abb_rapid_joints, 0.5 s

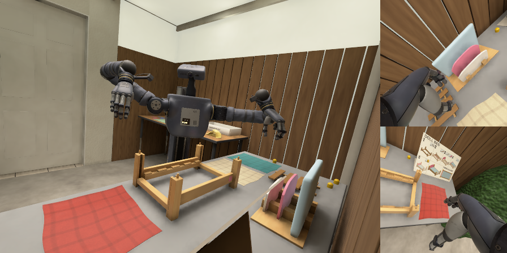R joints 11 120 5 121 104 -57 35, 443 -360 293, 0 0 -100, 100 0 0, 96, tips 15 -12 123, 21 106 124, 4 106 125, -13 107 122, -28 104 102. L joints 93 72 -65 122 70 -99 64, 478 338 259, 0 0 -100, -93 -36 0, 45, tips 15 -17 124, 24 -77 125, 6 -77 125, -10 -40 67, -21 -39 60. Torso joints 596. Base. Camera 1195 -282 390, -95 26 -16, 24 96 13
T_ROB_R: MoveAbsJ [10.7,119.9,5.4,120.5,103.8,-57.0,35.0], vmax, fine, tool0;
T_ROB_R: g_MoveTo 96.0;
T_ROB_R: Set_thumb [14.9,-12.0,123.1];
T_ROB_R: Set_index [21.1,105.6,124.2];
T_ROB_R: Set_middle [3.9,106.3,125.3];
T_ROB_R: Set_ring [-12.5,106.7,121.6];
T_ROB_R: Set_little [-28.2,104.4,102.2];
T_ROB_L: MoveAbsJ [92.7,71.7,-65.1,121.9,70.3,-98.9,64.3], vmax, fine, tool0;
T_ROB_L: g_MoveTo 45.3;
T_ROB_L: Set_thumb [15.3,-16.8,124.2];
T_ROB_L: Set_index [23.8,-77.0,125.4];
T_ROB_L: Set_middle [6.0,-77.1,125.2];
T_ROB_L: Set_ring [-9.9,-40.3,66.6];
T_ROB_L: Set_little [-20.9,-39.3,59.5];
Set_torso [595.8];
Set_base [0.0,0.0,0.0];

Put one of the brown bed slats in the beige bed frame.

T_ROB_R: MoveAbsJ [10.7,120.0,5.4,120.5,103.7,-57.0,35.0], vmax, fine, tool0;
T_ROB_L: MoveAbsJ [84.8,90.8,-66.5,124.6,68.8,-86.0,58.8], vmax, fine, tool0;
T_ROB_L: g_MoveTo 45.5;
T_ROB_L: Set_thumb [15.4,-16.7,124.2];
T_ROB_L: Set_index [23.7,-76.3,125.7];
T_ROB_L: Set_middle [6.0,-76.8,125.4];
T_ROB_L: Set_ring [-10.0,-40.3,66.9];
T_ROB_L: Set_little [-20.6,-39.3,59.5];
